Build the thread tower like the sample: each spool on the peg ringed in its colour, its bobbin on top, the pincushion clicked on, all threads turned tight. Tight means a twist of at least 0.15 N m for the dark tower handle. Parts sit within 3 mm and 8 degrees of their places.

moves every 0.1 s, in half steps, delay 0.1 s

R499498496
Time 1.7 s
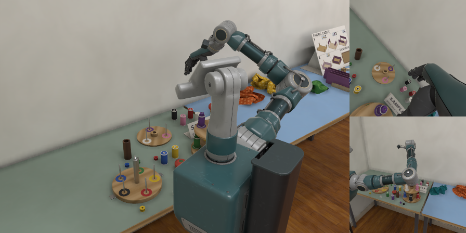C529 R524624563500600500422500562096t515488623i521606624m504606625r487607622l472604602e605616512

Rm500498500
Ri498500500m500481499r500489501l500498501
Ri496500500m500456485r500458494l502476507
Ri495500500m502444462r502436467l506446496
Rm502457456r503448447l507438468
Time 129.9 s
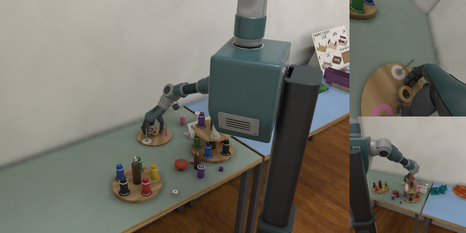C529 R473711589500600500407500464049t515515625i524579625m506579625r490540566l479539560e551627554

Rt500505500m500495500
Rt500505500i500495500m500495500
Rt500504500i500495500m500495500
Rt500504500i500495500m500495500
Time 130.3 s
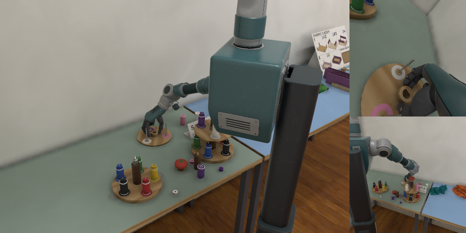C529 R473711589500600500407500464038t515520625i524574625m506573625r490540566l479539560e551627554

Rt500505500i500495500m500495500
Rt500499500i500495500m500495500
Rt500501500i500499500m500499500
Rt501513497i499495499m500495498r500501499l500500499
R502498498t502525493i498491497m499491496r500500497l500500497
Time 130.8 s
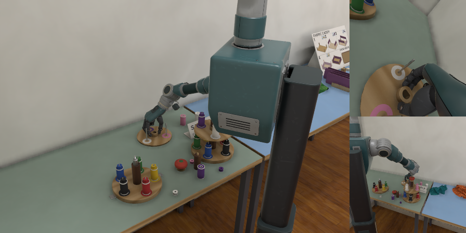C529 R473711589500600500407500464032t515521625i524568626m506568626r490540566l479539560e551627554

Rt503531489i498487496m499487494l501500497
R499494496t503529490r500500497
R499480492500502500500t503529491i498486496m500486495r500500497l501501497e512488510
R500462484500504500500i498485496r500500497
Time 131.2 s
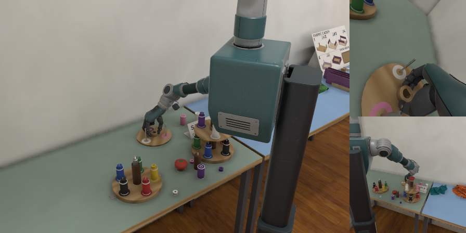C529 R473711589500600500407500464028t515525624i524568625m506568625r490540563l479539557e551627554

R498444460500512500500t502528491r500500497
R494436432500518500500r500500497l500500498
R491432412500522500500
R488434405500524500500m500485494r500501498l500500498
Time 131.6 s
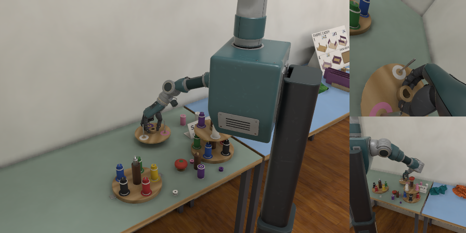C529 R472700580500600500404500473028t515525624i524568625m506568625r491540559l479540554e563622559

R487436401500526500500
R487440401498526500500
R489442400498526500500m499485494r499501499l500501499
R489442400498528500500
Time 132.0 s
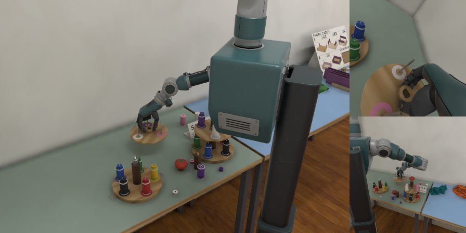C529 R469687560500600500400500491028t515525624i524568625m507568625r491541558l479540552e571614563

R487442401498528500500
R487444401500528500500r500501499l500501499
R487442401500528500500
R487444401500528500500
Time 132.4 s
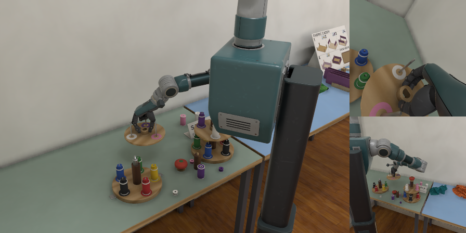C529 R467676540500600500401500511028t515525624i524568625m506568625r490542557l478541551e571618561

R487458397500528500500
R486470393500528500500
R488482389500530500500
R488488391500530498500
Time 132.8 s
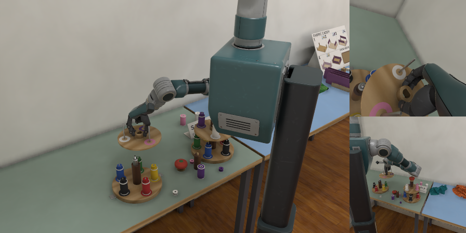C529 R464668519499600500405500531028t515525624i524568625m506568625r490542556l478542551e561630553

R489496400500526498500
R490502421500520500500
R495518452502512500500
R501528478e494510485
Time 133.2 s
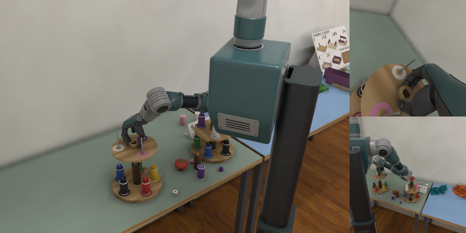C529 R461668501499600500412500547028t515525624i524568625m506568625r490542556l478542551e548643539

R503520492e502500500
hold
hold
R499498496
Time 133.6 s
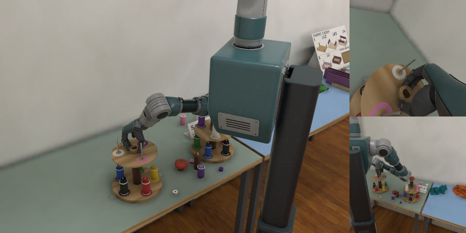C529 R461671500500600500412500548028t515525624i524568625m506568625r490542556l478542551e548644536

hold
hold
R500500498
hold
hold
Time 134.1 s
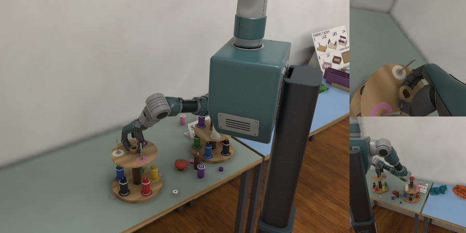C529 R461671500500600500412500548028t515525624i524568625m506568625r490542556l478542551e548644536

hold
R502502498500496500500
R504506497500494500500
R504510497500494500500
R501512496
